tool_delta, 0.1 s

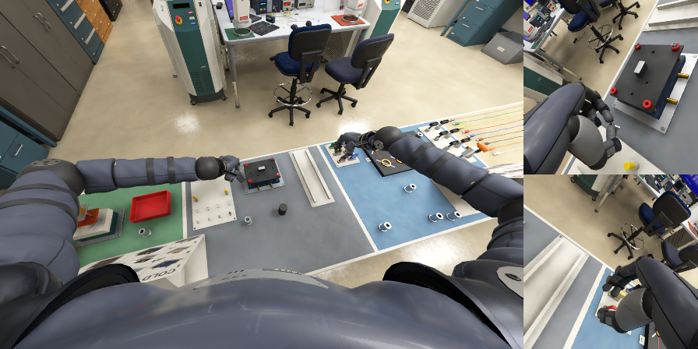R 334 583 459, 0 100 0, -25 0 97, 25, tips 15 27 125, 24 67 126, 6 66 125, -10 40 66, -22 39 60. L -114 627 377, 0 100 -1, -34 0 -94, 0, tips 18 -35 106, 19 -55 107, 7 -44 69, -10 -41 61, -22 -40 55. Base. Head 0 59. Camera 735, 0 85 52, 100 0 0

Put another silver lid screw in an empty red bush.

R500500500500500500501t500500500m500500500r500500500l500500500 L504459499501500496500t500498499i500502499m500500500r500500501l500500500 B500500500
